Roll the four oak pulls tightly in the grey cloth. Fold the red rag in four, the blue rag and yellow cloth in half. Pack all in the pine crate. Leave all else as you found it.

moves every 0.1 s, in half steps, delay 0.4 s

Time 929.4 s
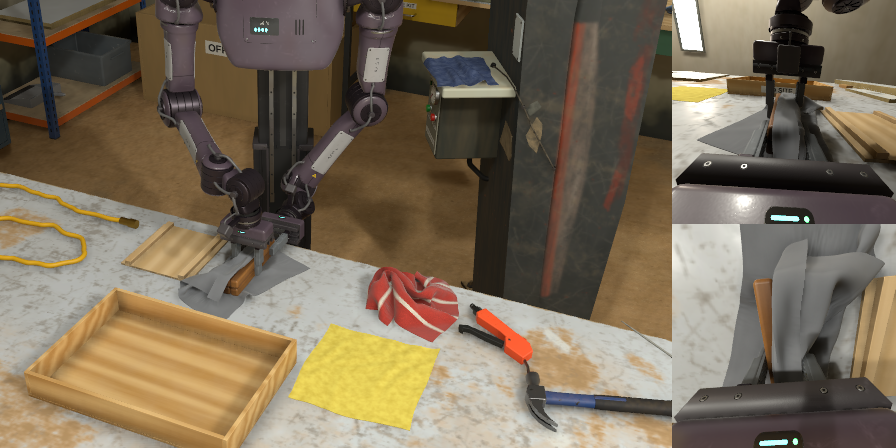C532 R459775642501600500407501536041e413708715 L465772658464499407407502536041e527707728

hold
hold
hold
hold
hold
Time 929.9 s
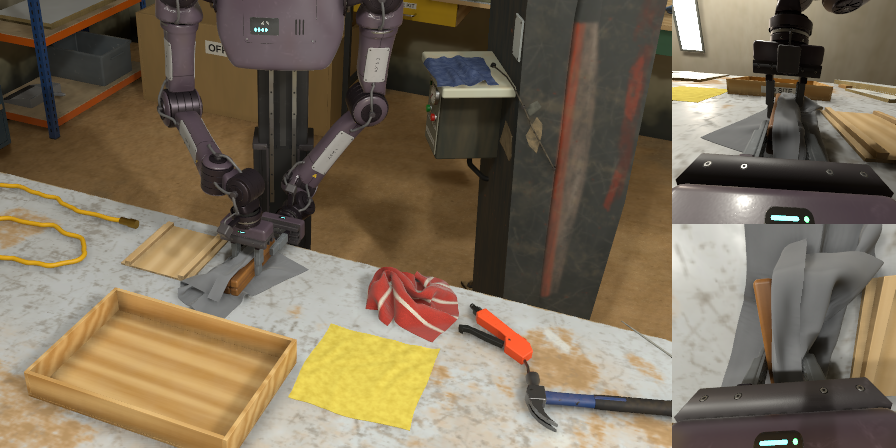C532 R459775642501600500407501536041e413708715 L465772658464499407407502536041e526707728

hold
hold
hold
hold
hold
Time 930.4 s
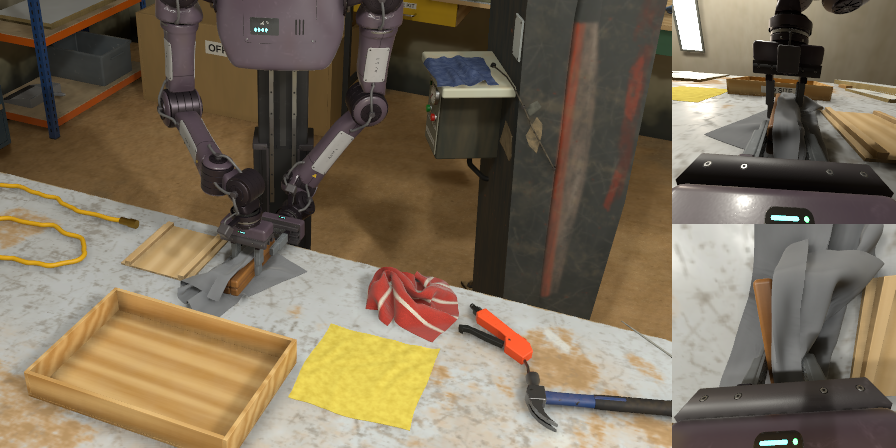C532 R459775642501600500407501536041e413708715 L465772658464499407407502536041e526707728

hold
hold
hold
hold
hold
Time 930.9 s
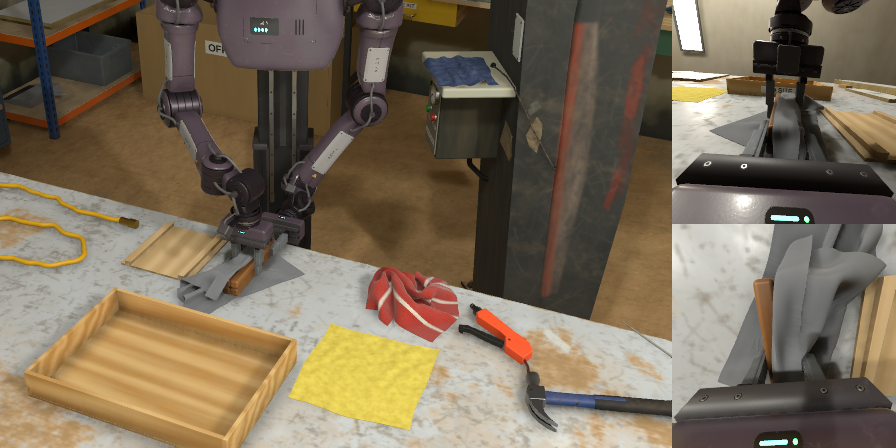C532 R459775642501600500407501536041e413708715 L465772658464499407407502536041e526707728

hold
hold
hold
hold
hold
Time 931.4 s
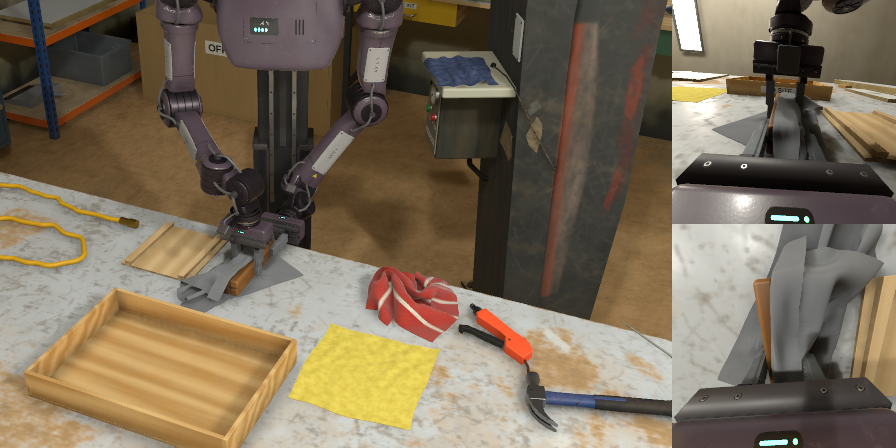C532 R459775642501600500407501536041e413708715 L465772658463499407407502537041e526707728

hold
hold
hold
hold
hold
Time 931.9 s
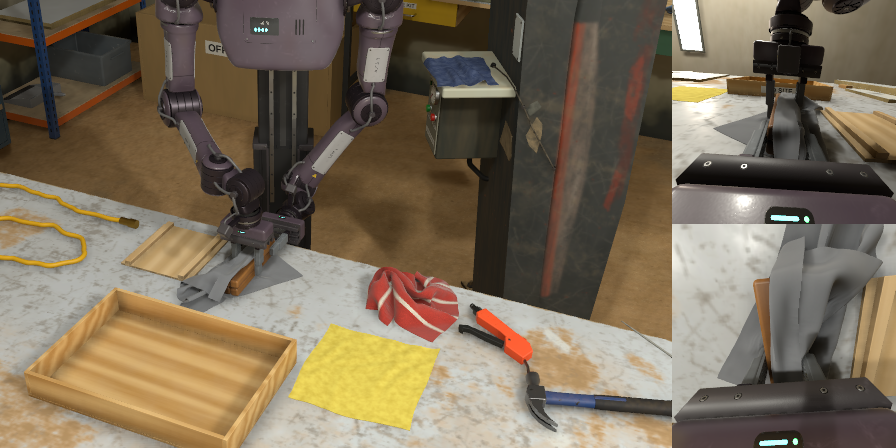C532 R459775642501600500407501536041e413708715 L465772658464499407407502536041e526707728

hold
hold
hold
hold
hold
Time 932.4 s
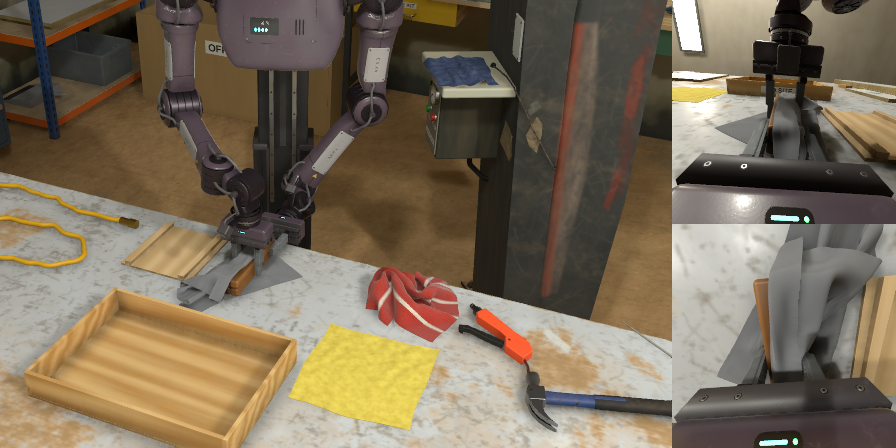C532 R459775642501600500407501536041e413708715 L465772658464499407407502536041e526707728

hold
hold
hold
hold
hold
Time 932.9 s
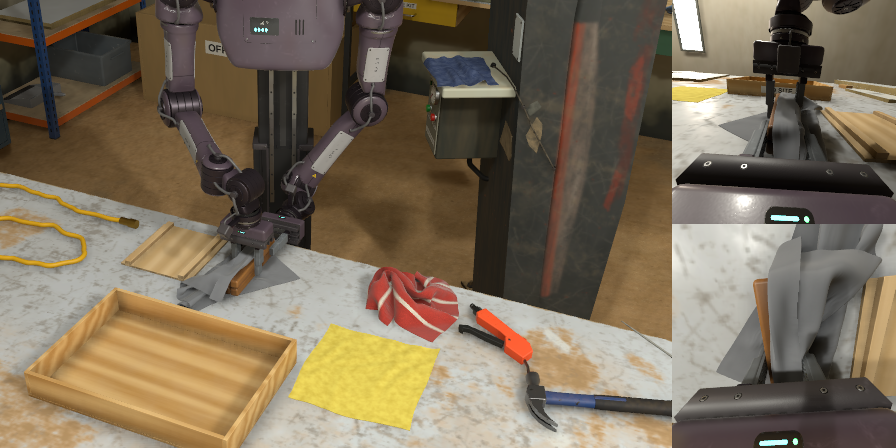C532 R459775642501600500407501536041e413708715 L465772658464499407407502536041e526707728

hold
hold
hold
hold
hold
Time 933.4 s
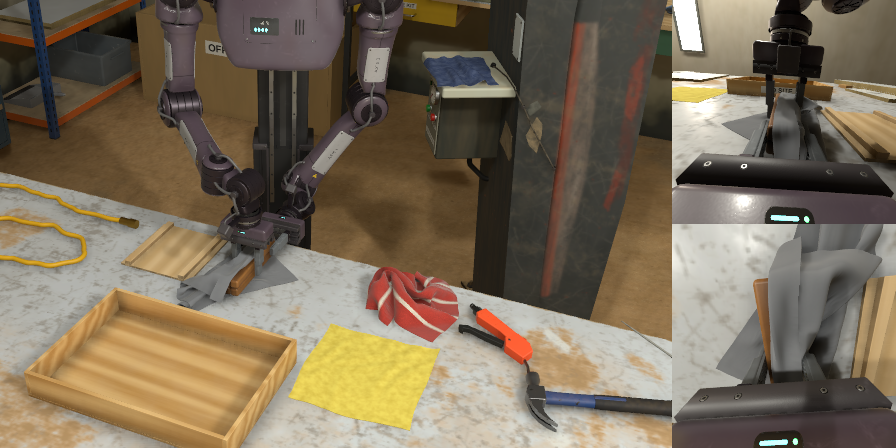C532 R459775642501600500407501536041e413708715 L465772658464499407407502536041e526707728

hold
hold
hold
hold
R504500502 L504500500
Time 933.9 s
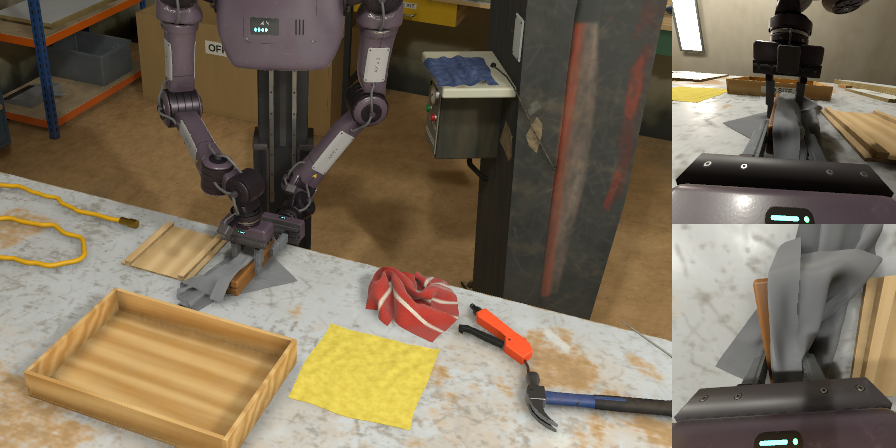C532 R459775642501600499407501536041e413708715 L465772658463499407407502537041e527707728

R504496502 L504496500
R504492502 L506492499
R504492502 L506492499
R504490502 L506490499
R502490502 L502490502
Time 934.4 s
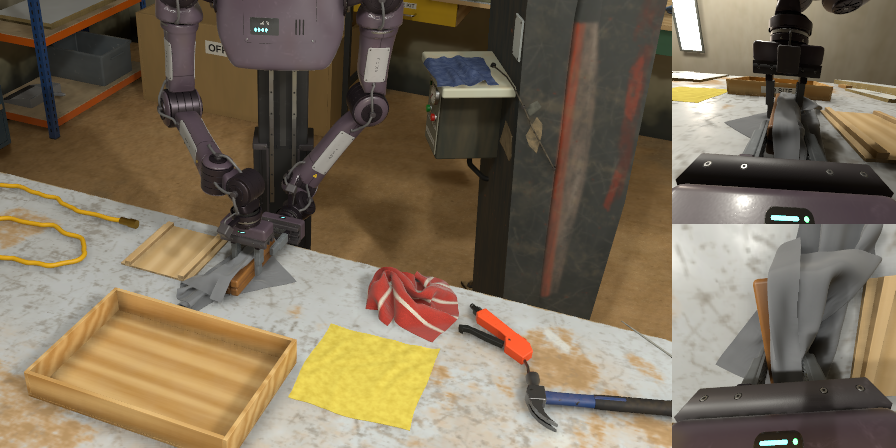C532 R459775642501600500407501536042e413708716 L465771658463499407407502537041e528707728

hold
hold
hold
hold
hold
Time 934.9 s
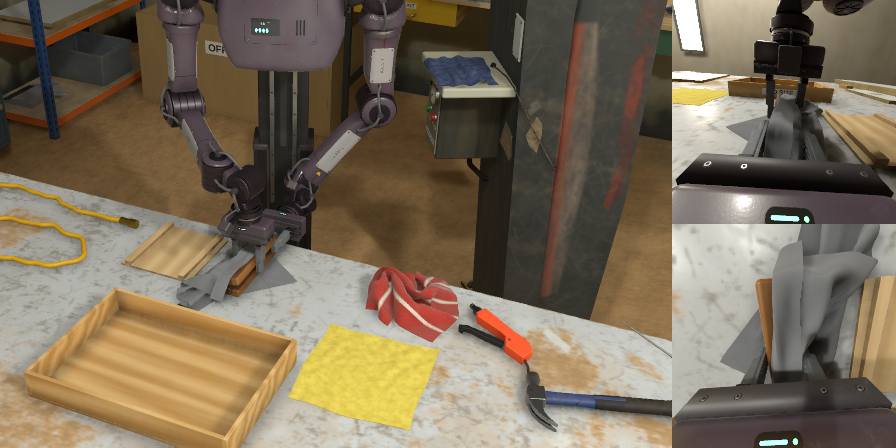C532 R460773641502600500407502537043e415708717 L466769658463500407407502537043e533707728

hold
L498498502
hold
hold
R500498502
hold
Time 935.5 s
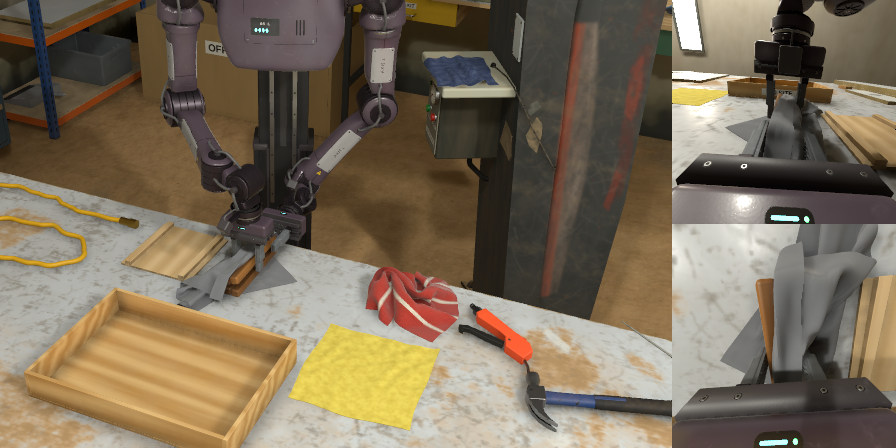C532 R460773642502600499407502537043e415708717 L466769658463500407407501537042e532707728

L498500502
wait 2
Re499500478
Re498500468
Re498498466
Re496498464
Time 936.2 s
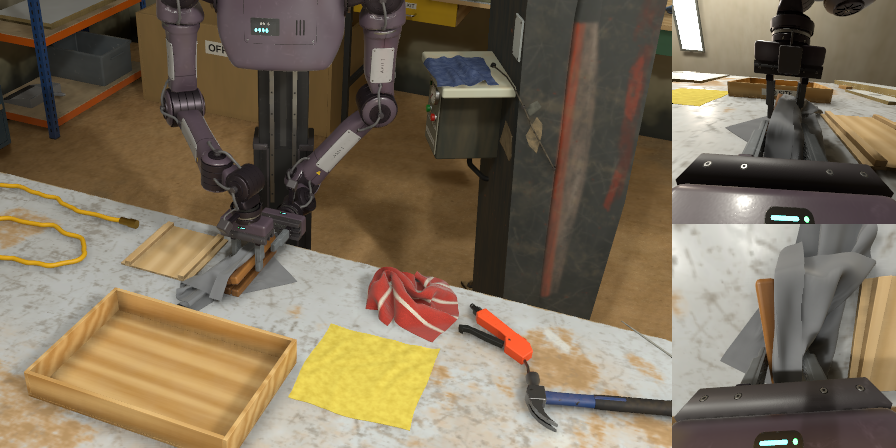C532 R459773642502600499407502537043e414708717 L466769658464500407407501536042e532707728

Re493496460
Re491494457
Re486492451
Re482490448
R502498502e476486446
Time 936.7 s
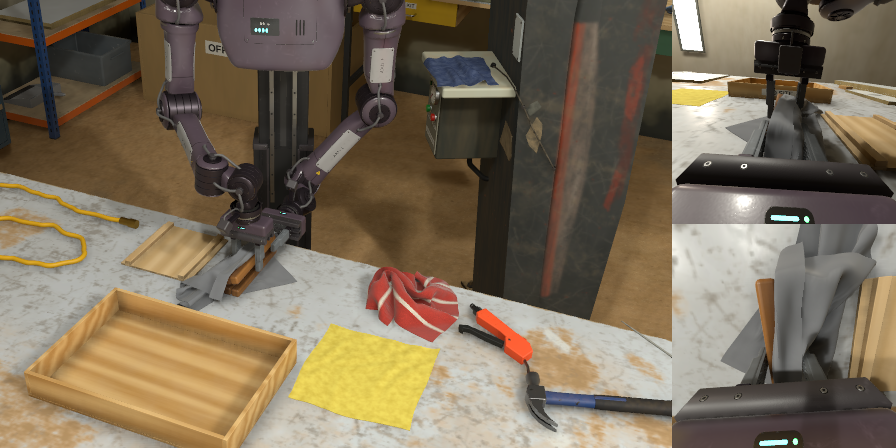C532 R459773641502600499407502537043e412707708 L466769658464500407407501536042e532707728

Re471480443
Re467476439
Re467472437
Re471468437
Re475462436
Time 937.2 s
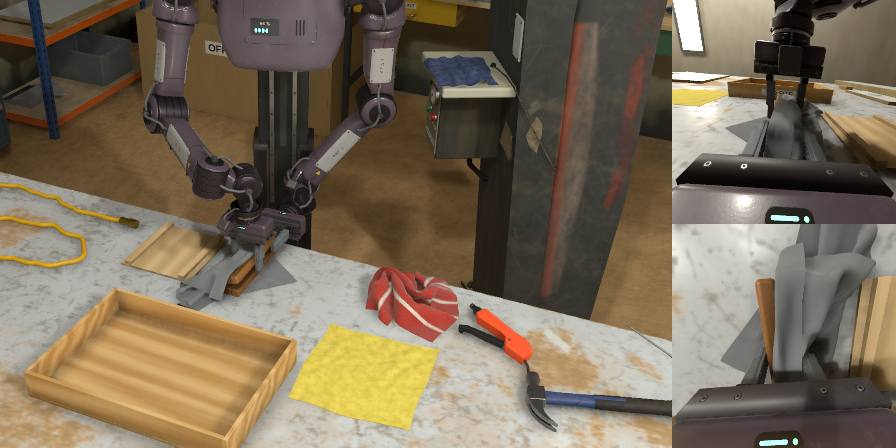C532 R460772641502600499407502537043e404703695 L466768658464499407407502536042e532707728

Re479458438
Re483456438
Re487454439
Re493450440
Re499448440
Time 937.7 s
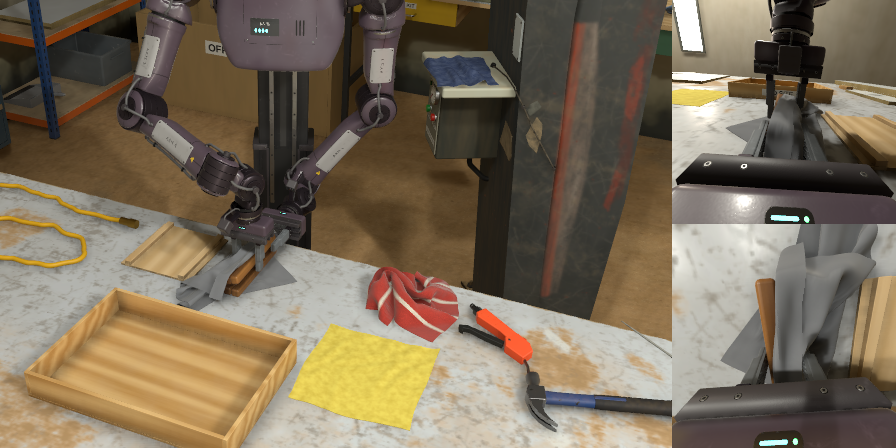C532 R460772641502600499407502537043e396696683 L466769658464499407407502536042e532707728

Re503446441
Re510448447
R500498502
hold
hold
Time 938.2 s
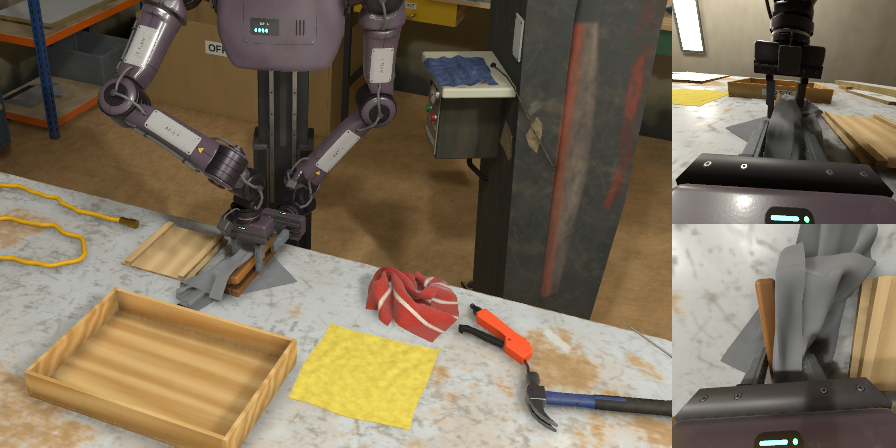C532 R459773642502600499407502537043e391681665 L466769658464500407407502536042e532707728

hold
hold
hold
hold
hold
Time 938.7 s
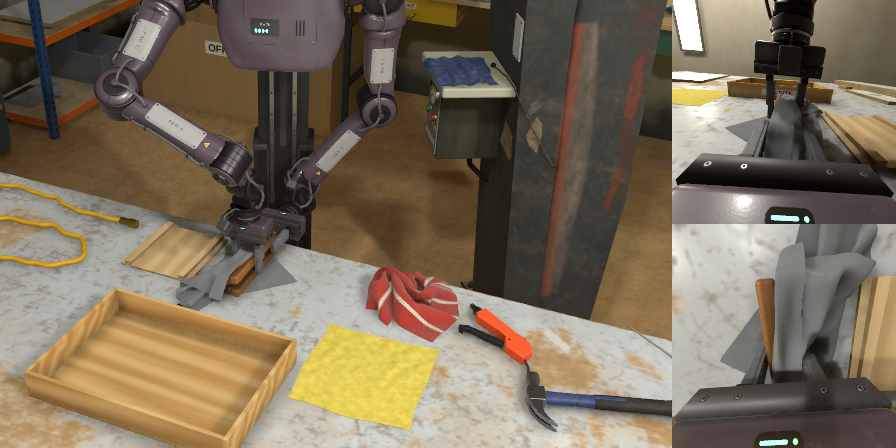C532 R459773641502600499407502537043e391677662 L466769658464500407407502536042e532707728

hold
hold
hold
hold
hold
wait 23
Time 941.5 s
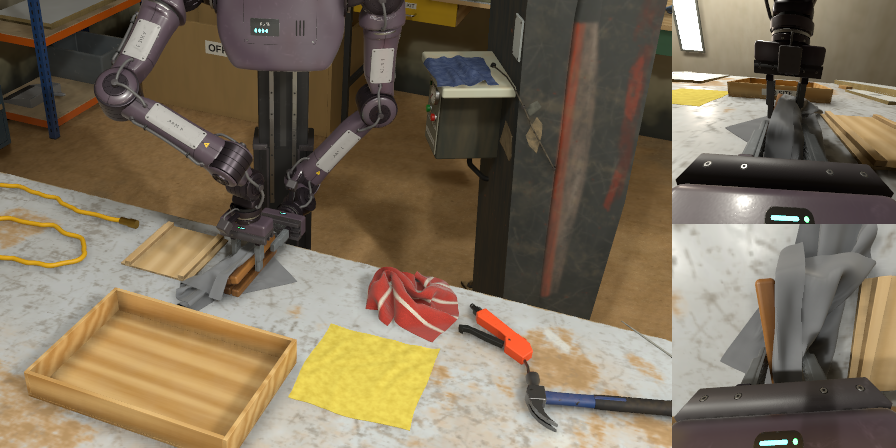C532 R459773642502600499407502537042e391677662 L466769658464500407407502536042e532707728

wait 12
R502500502 L500502502
R502504502 L500504502
R502506502 L500506502
R500508502 L498508502
R500510502 L498510502
R500512504 L498512502
R500516504 L498514502
R500518504
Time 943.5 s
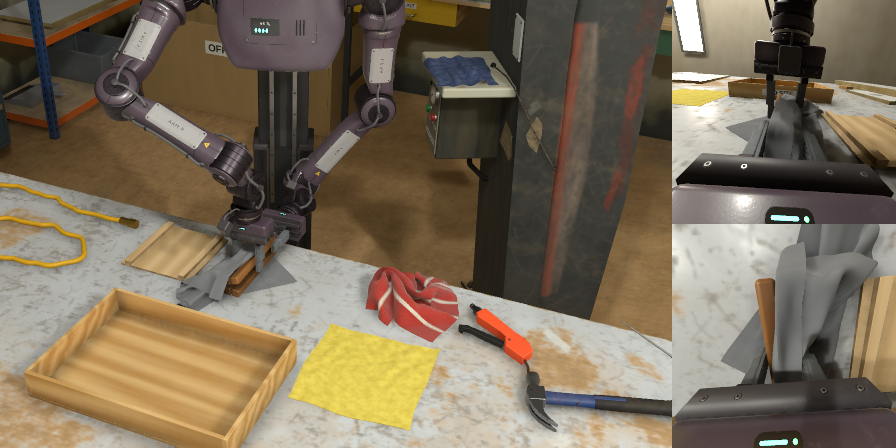C532 R460773641502600499407502537042e391677662 L466769658464499407407502536042e530707728

L498514504
hold
hold
L496510504504504502531
hold
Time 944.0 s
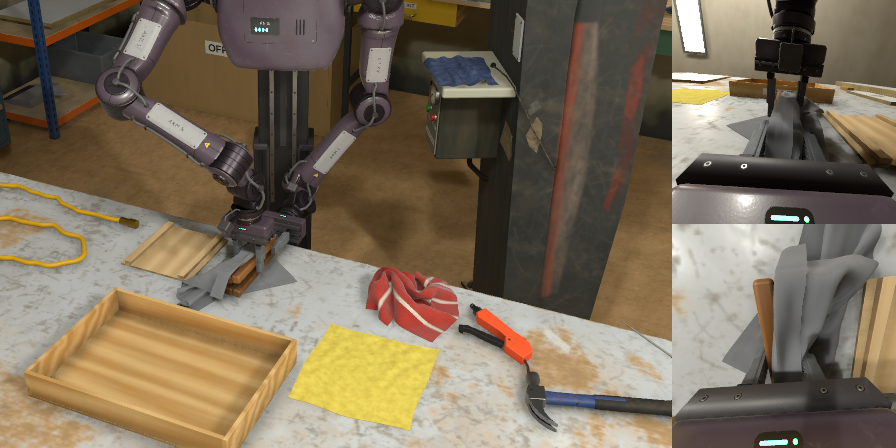C532 R460773641502600499407503537041e392677661 L466770657465498406406501535041e528707728

hold
hold
hold
L502510502504502500500
hold
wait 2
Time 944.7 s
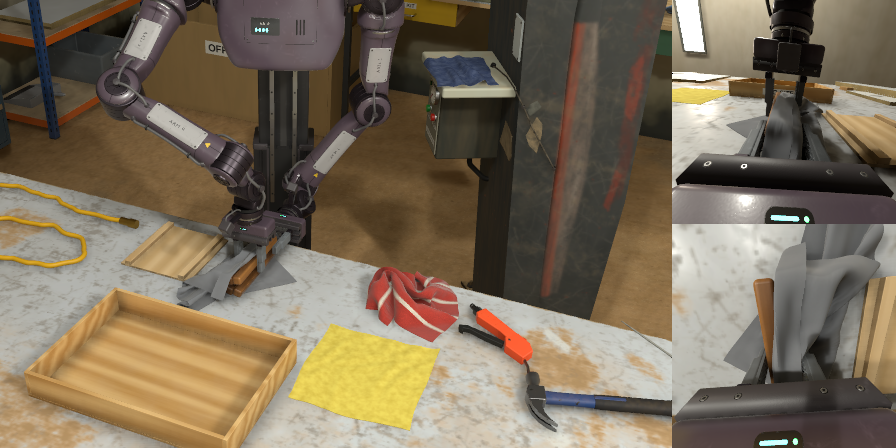C532 R461773641503600499407503537042e392677661 L466770658464498407407501536055e528707728

hold
hold
hold
L502500500
hold
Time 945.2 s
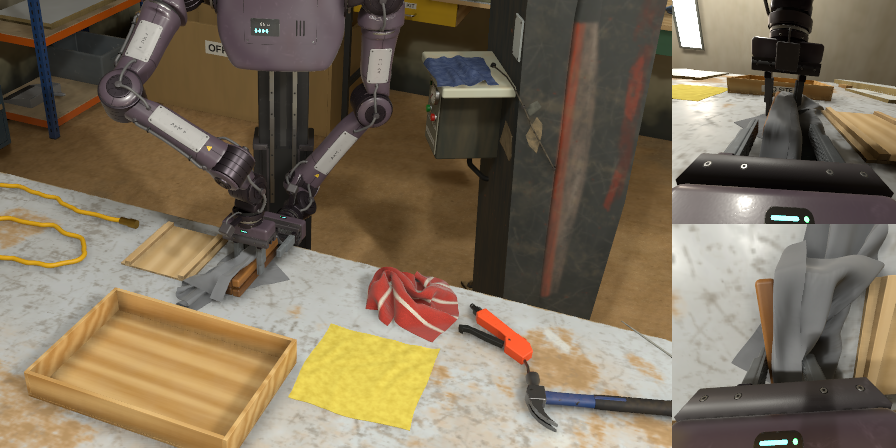C532 R460775641501600499407501537041e393678661 L466771658463500407407500537072e529707728

hold
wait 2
L502484504
L502466504
L502460504
L503462506
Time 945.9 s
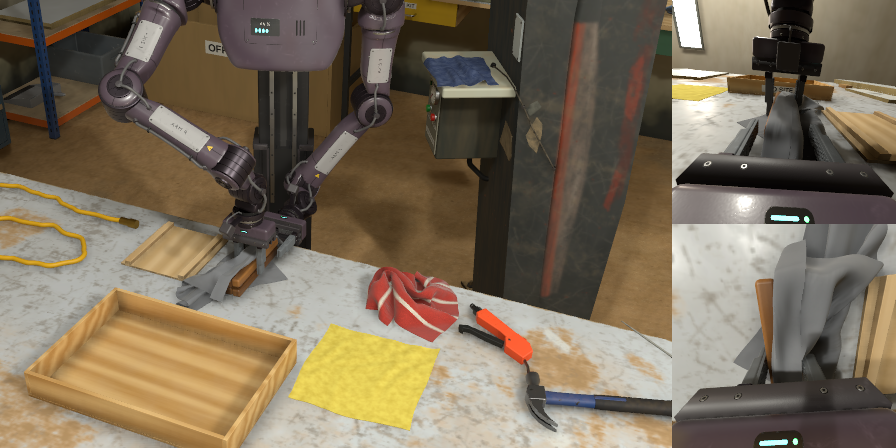C532 R460775641501600500407501537041e393678661 L466772658463500407407500537072e529707728

L503462506
L504462504500500500500
L516462500506500499500
L526464501514500496500
L530464501515500494500
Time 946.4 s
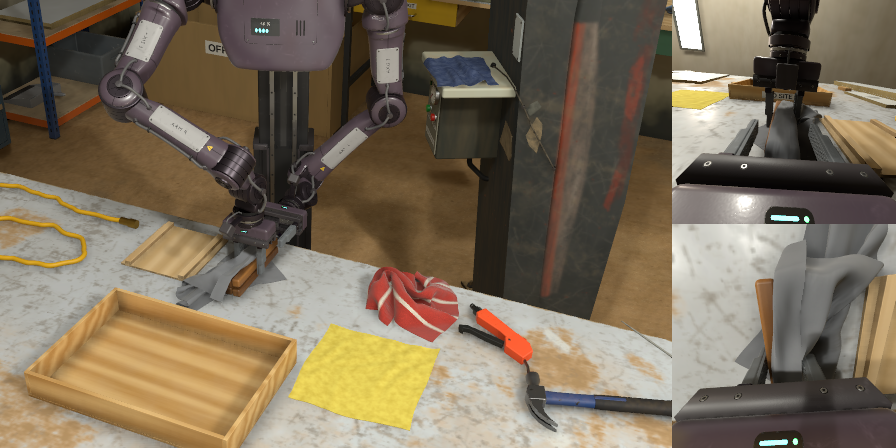C532 R460775641501600499407501537041e393678661 L467763659463500407407500537072e541706728

L532466500517500492500
L534476494523500489500
L535486490531500488500
L535490488535500488500
L535490488535500486500
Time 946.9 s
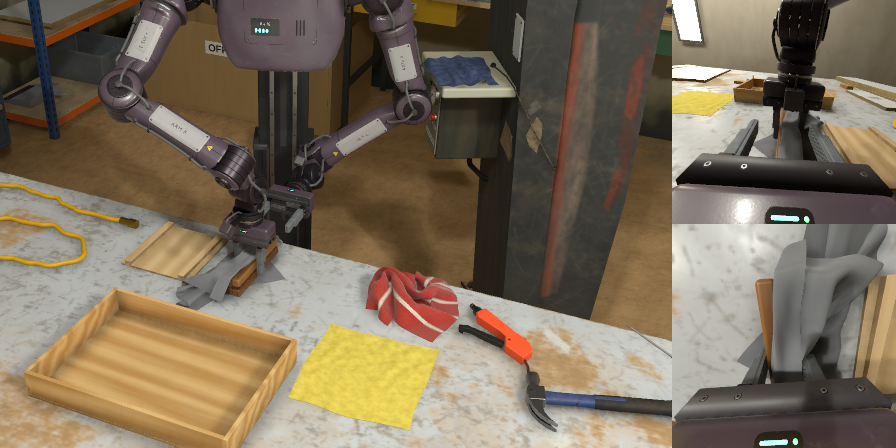C532 R460775641501600499407501537041e393678661 L472754659464509407407500536072e555703726

L535490490533500486500
L535490492535500486500
L537488490535500486500
L537488492535500486500e541462471
L535490492535500486500
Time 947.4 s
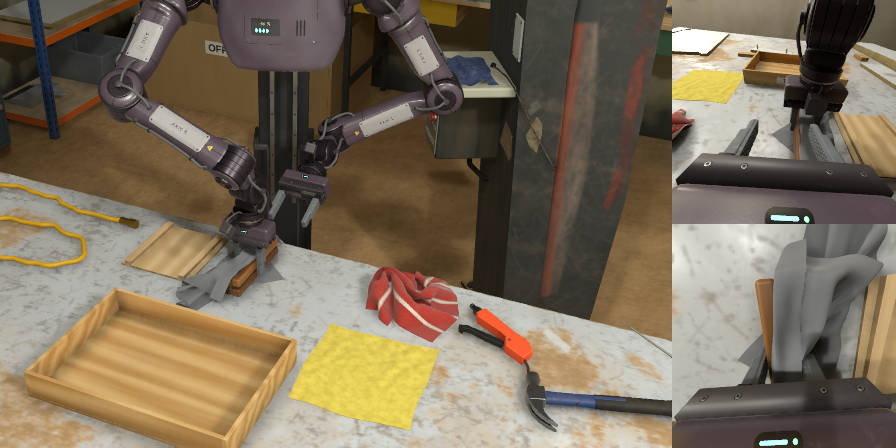C532 R460775641501600500407501537041e393678661 L482749656467543416407500537072e575693722

L535490492535500488500
L532490496529500489500
L526490497525500489500
L520492498523500491500
L520494498521500492500e505496509
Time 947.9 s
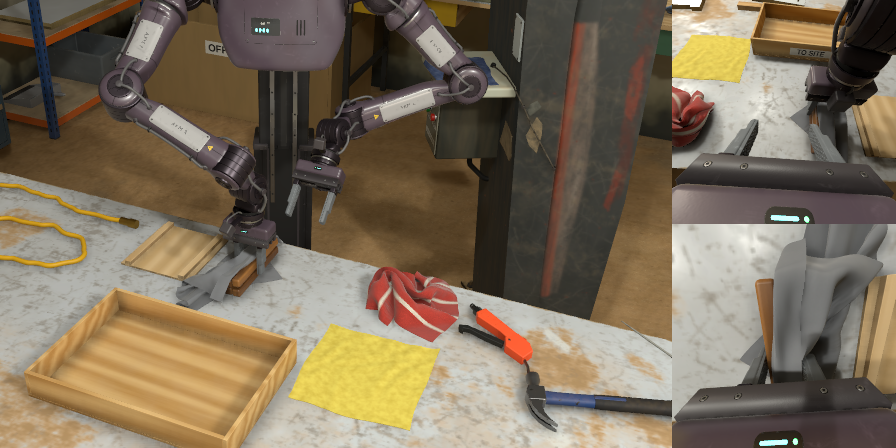C532 R461775641501600499407501537041e393678661 L493746653474571435407500537072e586682715

L516494500517502492500e488518521
Re504496496 L514494502517502492500e474534523
L516494502517500494500e456550519
L516496500515500494500e449554514
L510500503511500495500
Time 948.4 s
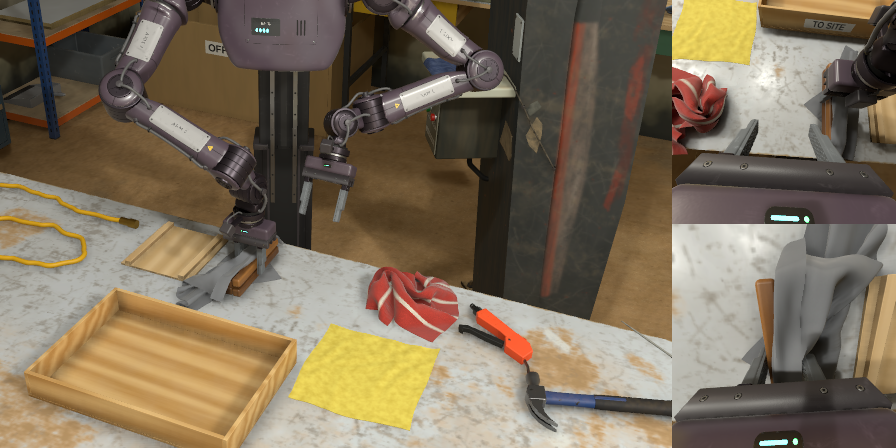C532 R461775641501600499407501537041e393678661 L500744651481586452407500536072e589679716

L506500503509500495500
L506500503510500497500
L508498501510500497500
L504496500508502497500e468522465
L487490493506506499500e510484416
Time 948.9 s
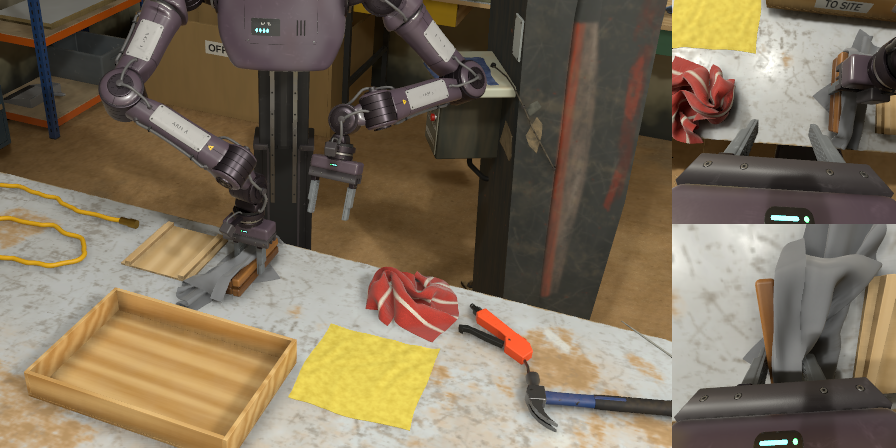C532 R460775641501600500407501537041e393677661 L504742650486592463407500536072e579690719

L492492497506506497500e551436379
L523500503511498493500e562408378
L537502504519496492500e540410393
L532494502523498491500e519416401
L526488501523500489500e508416411
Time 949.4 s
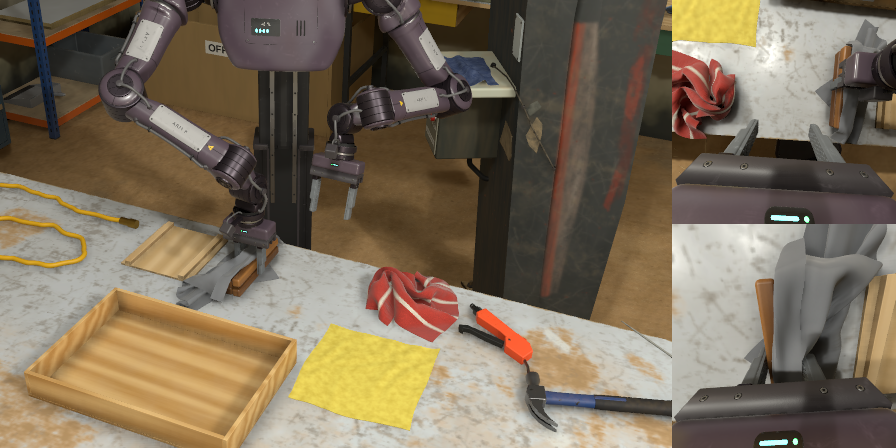C532 R460775641501600499407501537041e393677661 L504741649486594470408499539072e578688703

L528486499527500489500e501412417
L532486496531500488500e493410424
L526486497523498491500e488438449
Le494472479
L500498502
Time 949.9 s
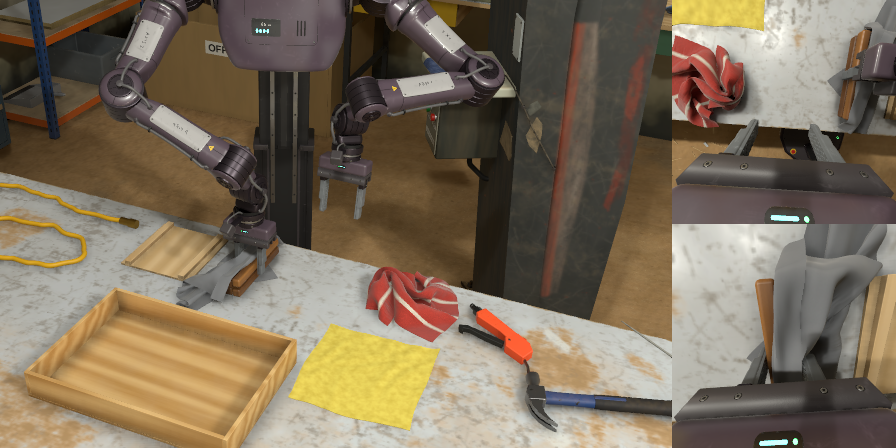C532 R461775641501600500407501537041e393677661 L511740649494599484407500537072e585669682

hold
hold
hold
L496498500
L494498499
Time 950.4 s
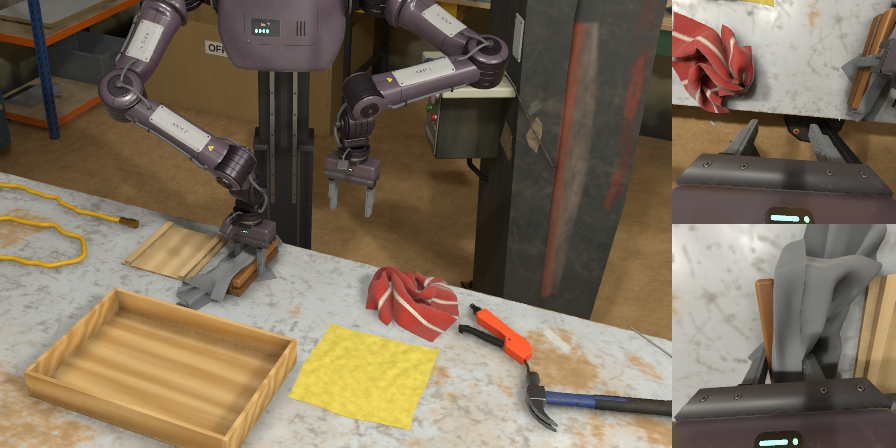C532 R461775641501600500407501537041e393677661 L516738649500600500407500536072e584656671

hold
hold
hold
hold
hold
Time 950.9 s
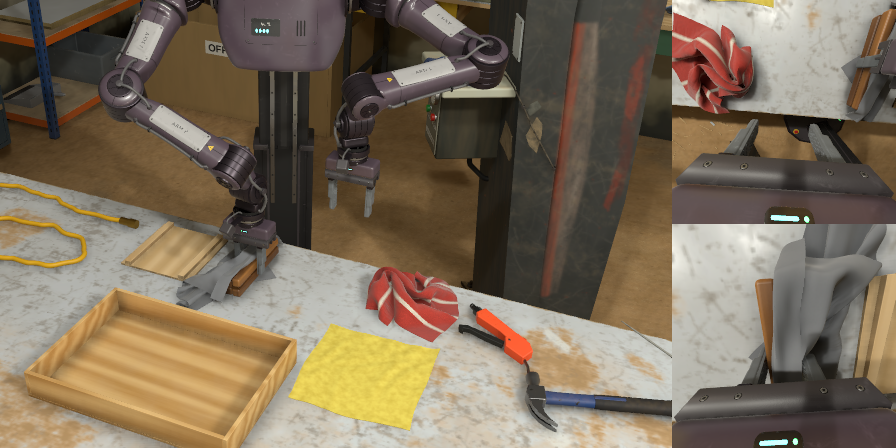C532 R461775641501600500407501537041e393677661 L516738648499600500407500536072e583656671

hold
hold
hold
hold
hold
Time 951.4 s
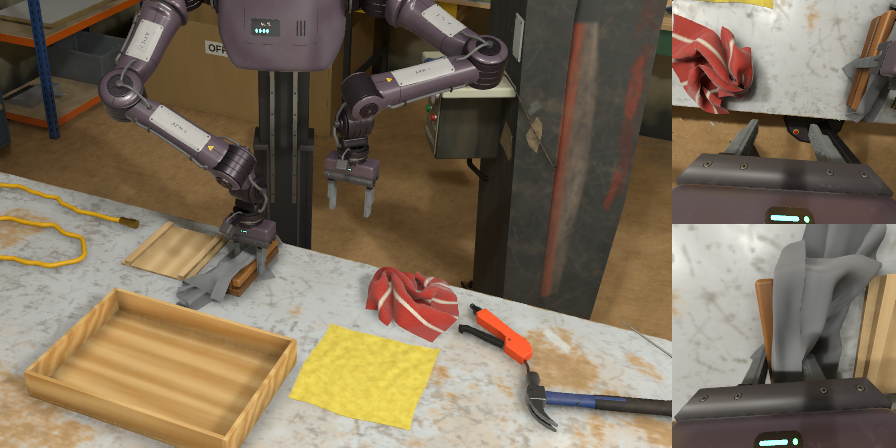C532 R461775641501600499407501537041e393677661 L516738648500600500407500536072e583656671

hold
hold
hold
hold
hold
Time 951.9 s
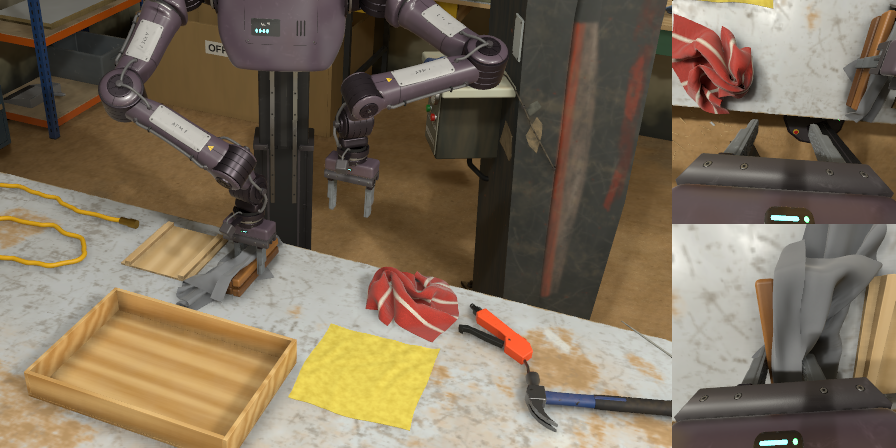C532 R461775641501600500407501537041e393677661 L516738648500600500407500536072e583656671

hold
hold
hold
hold
hold
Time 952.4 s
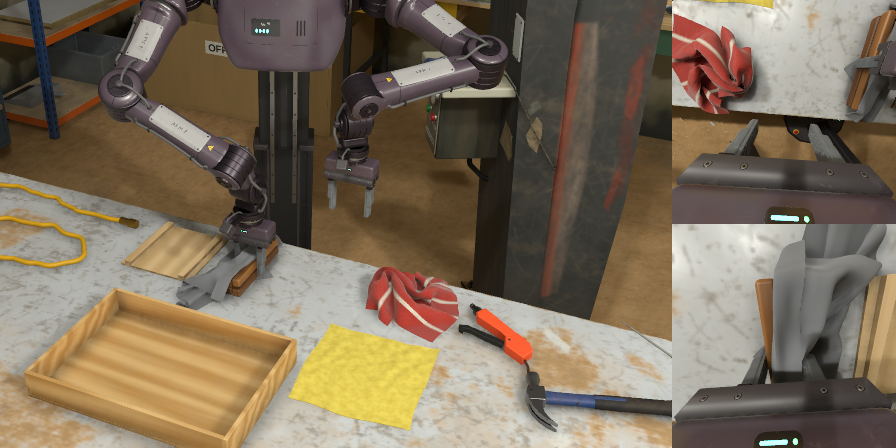C532 R461775641501600499407501537041e393677661 L516738648500600500407500536072e583656671

hold
hold
hold
hold
hold
hold
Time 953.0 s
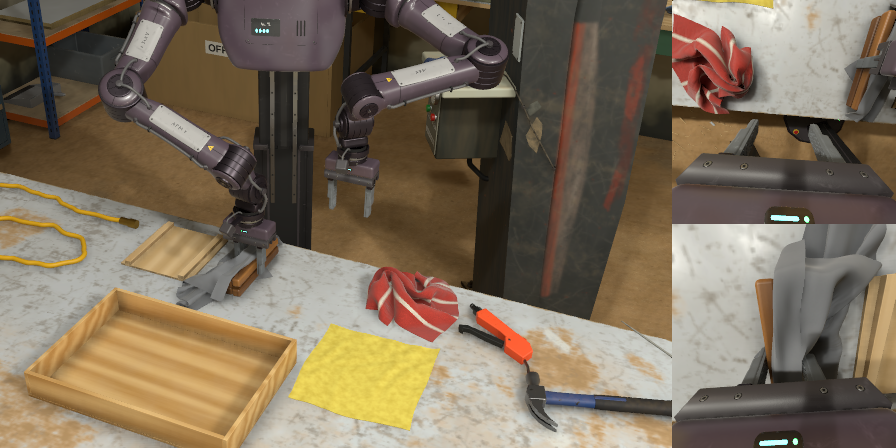C532 R461775641501600500407501537041e393677661 L516738648500600500407500536072e583656671

hold
hold
hold
hold
hold
